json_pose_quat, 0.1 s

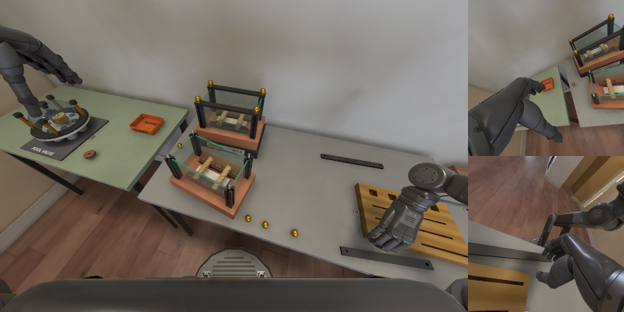R 184 -466 95, 0 -1 -100, -84 54 0, 36, tips 15 21 125, 21 72 125, 4 71 125, -13 73 122, -28 74 109. L 370 357 473, 0 0 -100, -100 0 0, 96, tips 15 12 123, 21 -106 124, 4 -106 125, -13 -107 122, -28 -104 102. Base. Head 0 51. Camera 67 -1 650, 62 0 -78, 0 -100 0
{"right": {"position": [0.184, -0.466, 0.095], "rotation": [0.002, 0.478, -0.878, 0.002], "gripper": 0.036, "thumb": [0.015, 0.021, 0.125], "index": [0.021, 0.072, 0.125], "middle": [0.004, 0.071, 0.125], "ring": [-0.013, 0.073, 0.122], "little": [-0.028, 0.074, 0.109]}, "left": {"position": [0.370, 0.357, 0.473], "rotation": [0.002, 0.707, -0.707, 0.001], "gripper": 0.096, "thumb": [0.015, 0.012, 0.123], "index": [0.021, -0.106, 0.124], "middle": [0.004, -0.106, 0.125], "ring": [-0.013, -0.107, 0.122], "little": [-0.028, -0.104, 0.102]}, "base": [0.000, 0.000, 0.000], "head": [-0.001, 0.898]}

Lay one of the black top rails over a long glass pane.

{"right": {"position": [0.173, -0.477, 0.087], "rotation": [0.002, 0.523, -0.852, 0.002], "gripper": 0.053, "thumb": [0.015, 0.013, 0.125], "index": [0.021, 0.081, 0.125], "middle": [0.004, 0.081, 0.125], "ring": [-0.013, 0.081, 0.122], "little": [-0.028, 0.083, 0.109]}, "head": [0.000, 0.897]}
